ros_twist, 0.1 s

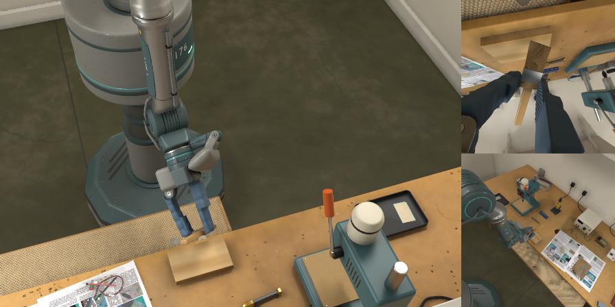R 492 -476 108, 65 -53 -54, 75 50 42, 31. Camera 789 -990 1132, -26 55 -79, 89 45 2

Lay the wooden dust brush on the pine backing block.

twist: {linear: {x: 0.026, y: -0.039, z: -0.010}, angular: {x: 0.53, y: 0.12, z: -0.49}}
gripper: {position: 0.000}
